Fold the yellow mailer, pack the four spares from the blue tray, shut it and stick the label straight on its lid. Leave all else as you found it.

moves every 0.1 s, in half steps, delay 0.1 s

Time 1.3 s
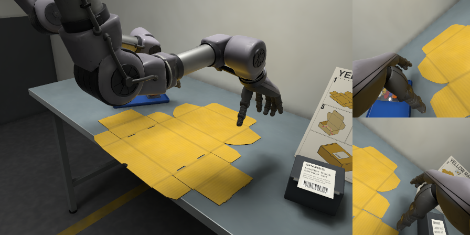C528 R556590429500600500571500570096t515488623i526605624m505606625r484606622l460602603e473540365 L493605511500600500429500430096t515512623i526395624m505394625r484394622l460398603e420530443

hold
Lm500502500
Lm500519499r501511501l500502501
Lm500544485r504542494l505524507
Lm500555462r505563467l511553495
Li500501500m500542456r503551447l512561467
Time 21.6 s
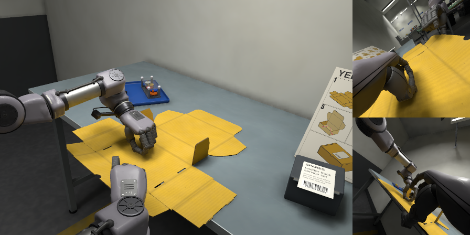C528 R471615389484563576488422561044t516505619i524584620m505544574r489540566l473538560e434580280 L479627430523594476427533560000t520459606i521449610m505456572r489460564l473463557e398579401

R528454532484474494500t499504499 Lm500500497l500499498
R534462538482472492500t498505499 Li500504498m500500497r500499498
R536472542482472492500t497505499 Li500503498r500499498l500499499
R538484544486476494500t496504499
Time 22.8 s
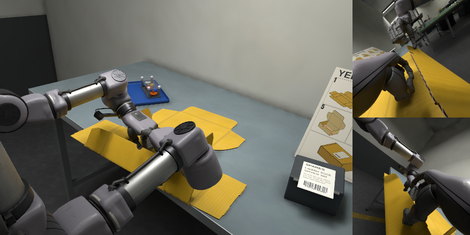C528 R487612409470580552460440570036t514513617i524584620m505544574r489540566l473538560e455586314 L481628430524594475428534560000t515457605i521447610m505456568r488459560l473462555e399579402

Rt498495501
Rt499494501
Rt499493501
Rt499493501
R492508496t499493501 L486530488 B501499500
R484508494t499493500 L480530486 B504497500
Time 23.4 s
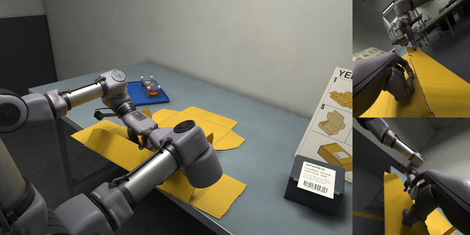C528 R488612409471581552460441570039t515510618i524584620m505544574r489540566l473538560e454586314 L481628430524594475428535560000t515457605i521447610m505456568r488459560l473462555e399579402

R478506494 L472530486t501503502 B507495500
R476506494t499494500 L468530486t501503502 B509494500
R472506492 L464530486 B510493500
R470506492t498496500 L462530484 B511492500
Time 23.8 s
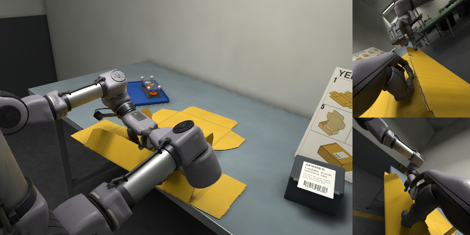C528 R487612409471581552460441570042t516507618i524584620m505544574r489540566l473538560e454586314 L480628430524594475428535560000t515456605i521447610m505456568r488459560l473462555e399581401

R470506492 L462530484 B511492500
R474506492 L466530486t501503502 B510493500
R478506494t497497500 L472530486 B508495500
R484506496t497498500 L478530488 B505496500
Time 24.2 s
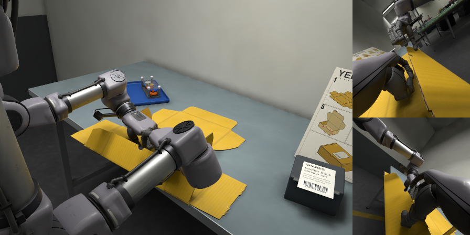C528 R487612409471581552460441570042t516507618i524584620m505544574r489540566l473538560e454587315 L480628430524594475428535560000t515456605i521447610m505456568r488459560l473462555e400582400

R490506496t496498500 L484530488i500506498 B503498500
Lt501503502
Rt496499500
Lt501502502
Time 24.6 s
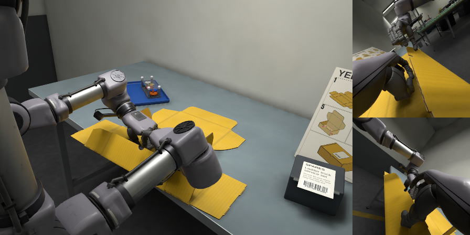C528 R487612409471581552460441570043t516506618i524584620m505544574r489540566l473538560e454587315 L480628430524594475428535560000t515456606i521447611m505456568r488459560l473462555e400582400

hold
hold
R520496500500484500500t496500500 L494516492498500500500t501502501
R536488500498472500500 L492528488496500500500
R526476492500478498500 L494530490
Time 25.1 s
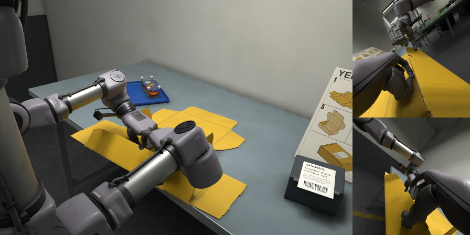C528 R489612409467581549456441568041t515508618i524584620m505544574r489540566l473538560e462586318 L480628430524594476428534561000t513456606i521448611m505456568r488459560l473462555e401582399

R494472478t496500500
R474476462498498500500t498500499
R472476462496498498500 L492530490
R476474472496498496500 Li500505497
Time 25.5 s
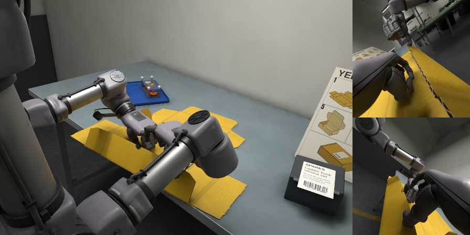C528 R489606404465582546451443566041t513508618i524584620m505544574r489540566l473538560e461586313 L480628430524594476428534560000t514456606i521448611m505456568r488459560l473462555e400583399

R486470484494500496500t501502498i500499498
R516464508488498492500t502504500i500498500
R548464532484496488500t502509499i499492499m500500498r500500498l500500498
R568478550484494486500t502515498i499485497m500500497r500500497 L494530490
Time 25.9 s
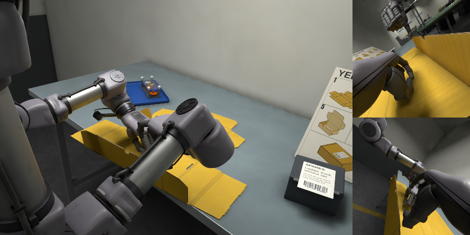C528 R490599404470586540447450569038t514510617i524583619m505544574r489540566l473538559e463586320 L480628430524594476428534560000t513455606i521448610m505456568r488459560l473462555e400583399

R572500552484494488500t501500496i500500496m500500501r500500501l500500501
R572510552486494488500t500497494i500503493m500500502r500500502
R572514554488494488500t500497494i500504494m500500502l500500501
R572518554488494490500i500498495 Lt502503501
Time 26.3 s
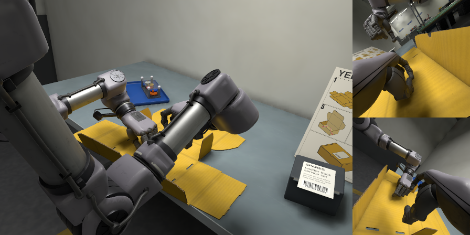C528 R506599416476593529440462571031t515515612i524578613m505544574r489540566l473538560e477580338 L480628430524594476428534560000t514456606i521448610m505456568r488459560l473462555e400583399

R570520554488494490500t500505498i499495498
R566524556490494490500t500507499
R562532556492496490500t500507500i499495500
R554546552i499495500 Li500504498
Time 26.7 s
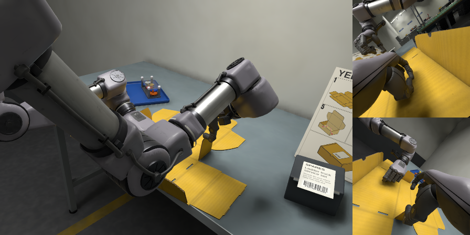C528 R521603428480596520435472570023t515521608i523573610m505544574r489540566l473538559e490567353 L480628430524594476428534560000t514456606i521448610m505456568r488459560l473462555e400583399

R542558546t500504500i499494500
R522552524t500506500i500495500
R506536506t500508500i500495500
R498522496i500495500
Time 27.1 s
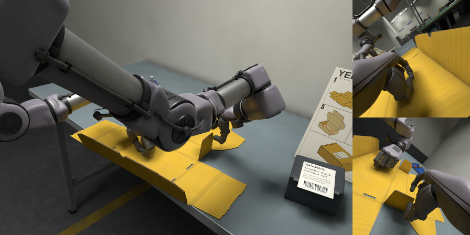C528 R529613436482596519434474570013t515527609i523567610m505544574r489540566l473538559e497557361 L480628430524594476428534560000t514456606i521448610m505456568r488459560l473462555e400583399

R498514496t500499500i500495500
Rt500499500
Rt500500499
Rt500499499i500498499
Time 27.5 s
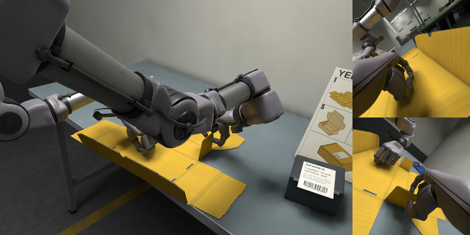C528 R529615436482597519434474570008t515530609i522561610m505544574r489540566l473538559e497557361 L480628430524594476428534560000t514456606i521448610m505456568r488459560l473462555e400583399

Rt501504498i500494498m500500498r500500498l500500499
Rt501510496i499489495m500500497r500500497l500500497
Rt502516493i499485491m500500497r500500497
Rt501514494i499488493m500500497r500500497l500500498
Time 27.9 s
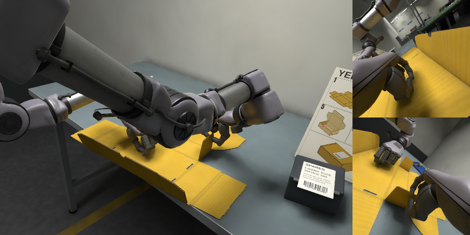C528 R529615436482597519434474570000t516537605i521552605m505544571r489540564l473538557e497557361 L480628430524594476428534560000t514456606i521448610m505456568r488459560l473462555e400583399

Rt501510497i499493497m500500497r500500497l500500498
Rt501507498i500495498m500500497r500500497l500500498
Rt500502500i500498500m500500497r500500497l500500498
Rt501504498i500496498m500500497r500501497l500501498
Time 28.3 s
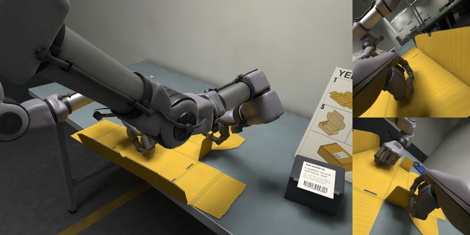C528 R529615436482597519434474570000t516538606i521552607m505544568r489540560l473538555e497557361 L480628430524594476428534560000t514456606i521448610m505456568r488459560l473462555e400583399

Rt501505497i500494497m500500497l500501498
Rt501507496i499493496m500500497r500501498l500501498
Rt501506497i500494497m500500497r500501498l500501498
Rt501505498i500495498m500501498 L494524492
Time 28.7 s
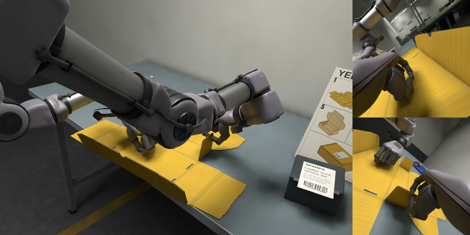C528 R529615436482597519434474570000t516538606i521551607m505544564r488542557l472539552e497557361 L480628430524594476428534560000t514456606i521448610m505456568r488459560l473462555e400583399

Rt501506497i500494497r500501499l500501499 L496512494496500500500
Rt501508496i499493496r500501499 L498502496498500500500
R496504498t501510495i499492494 L498494498500500498500
R494504496t502511494i499490493 L496490498
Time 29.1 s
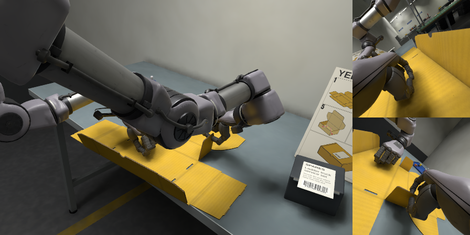C528 R529615436482597519434474570000t516538606i521551607m505545563r488543556l472540551e497557361 L480627430523594477428533561000t515459607i521449610m505456568r488459560l473462555e401583398

R494504492500504500500 L498492498498500498500
R492504484500508500500t502514494i499488493 L500498498496500500500
R490502478500510500500 L498500496496502500500
R488502474500510500500i499487493
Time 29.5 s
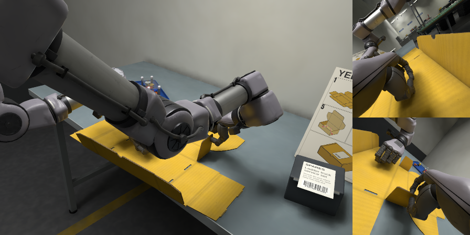C528 R528615433484597520437474574000t515538607i521551608m505545563r488543556l472540551e493563357 L480626429524594475428534560000t515459607i521449610m505456568r488459560l473462555e400583399

R486502474500512500500 L498502496498500500500
R488502474500512500500t504514492i499486490 L498502494496500500500
R490502480500508500500
R494502488500504500500
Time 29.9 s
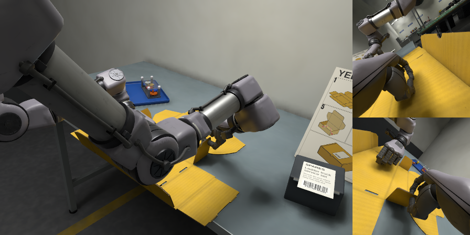C528 R526615428485597521443474578000t514539607i521551609m505545563r488543556l472540551e488570350 L479626428524593473428535560000t515459607i521449610m505456568r488459560l473462555e400583399

hold
R498502498t504511495i499489493m500500499
Rt503506498i499493496
Lt501500500
R502502500t503508496i499491494 L502500500 B499500500
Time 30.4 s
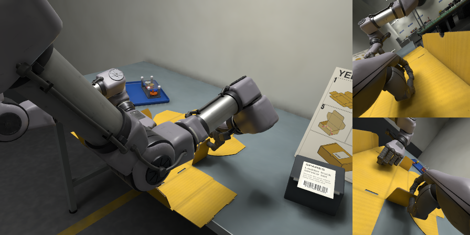C528 R525615428485597521444474579000t515538608i521551609m505545562r488543556l472540551e487571349 L480626428524593473428535560000t515459607i521449610m505456568r488459560l473462555e400583399

R508504500500502500500t503510495i499490493 L508500500500502500500 B497501502
R516502500t503509496i499491494 L516500502i500502499 B494501504
R520502502500502500500t503507497i499493495 L522502506500502500500 B491501505
R526502502500502500500 L526502506500502500500 B488502506
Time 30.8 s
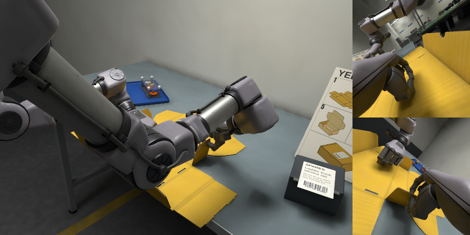C528 R526615428485597521444474579000t515538608i521551609m505545562r488543556l472540551e488569349 L480626428523593473429535560000t515459607i521449610m505456568r488459560l473462555e401582399

R530502502500504500500t503508497i499492495 L530500506500504498500 B487503507
R530502502t503507497i499493495 L530500506 B486503508
R528502502500502500500t503508497i499492495 L528500508500502500500 B487502508
R526502500500504500500t503509496i499490494m500500501 L526500506500502500500 B488501507
